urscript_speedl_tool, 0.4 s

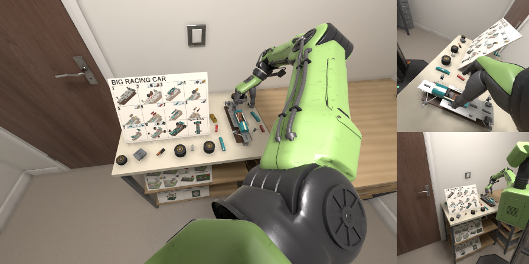R 210 470 517, 6 96 -26, -99 2 -14, 52, tips 15 2 126, 19 96 127, 6 42 89, -10 40 66. Base. Head -38 52. Camera 609, 0 79 61, 100 0 0

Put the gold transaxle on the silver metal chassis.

speedl(in_tool([0.000, 0.000, 0.000, 0.00, 0.00, 0.00]), a=5)
rq_move(66)
set_thumb([0.000, -0.010, -0.003])
set_index([-0.006, 0.004, -0.003])
set_middle([0.000, 0.003, -0.011])
set_ring([0.000, 0.000, 0.000])
set_base([0.000, 0.000, 0.000])
set_head([0.00, 0.00])
